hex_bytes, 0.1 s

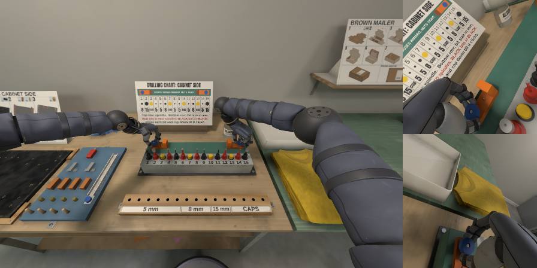R 193 475 476, 1 100 1, 95 -1 -32, 23, tips 14 28 124, 24 66 126, 6 65 124, -10 43 56, -22 42 51. L -236 475 474, -1 100 0, -45 -1 -89, 23, tips 16 -29 124, 24 -66 125, 7 -67 125, -10 -42 56, -22 -42 51. Base. Camera 581, 0 66 75, 100 0 0

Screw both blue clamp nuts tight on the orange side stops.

8008008008077FF96EEB68008008008008008008008008008008008008008008008047FD7FF8037FE982EA0800800800800800800800800800800800800800800800800800800
